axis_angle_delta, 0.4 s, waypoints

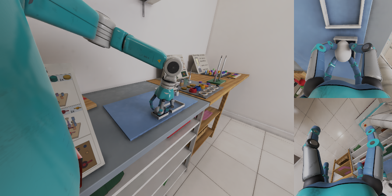R 412 -388 345, 0 0 -100, 1 100 0, 126, tips 0 -73 123, 72 0 123, 0 72 123, -72 0 123. L 450 346 37, -6 20 -98, 65 -74 -19, 42, tips 0 27 122, 26 0 122, 0 -28 122, -28 0 122. Base. Head 50 25. Camera 136 70 292, 58 69 -42, 76 -64 0

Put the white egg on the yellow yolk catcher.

right position: 0.0 0.0 0.0; thumb: 0.0 0.0 0.0; middle: 0.0 0.0 0.0; ring: 0.0 0.0 0.0
left position: -0.9 1.5 3.5; rotation: -0.45 -0.52 0.73 1.4; gripper: 2.7; thumb: 0.0 -0.7 -0.2; index: -1.0 0.0 -0.3; middle: 0.0 1.0 -0.3; ring: 1.1 0.0 -0.3
base: 0.0 0.0 0.0
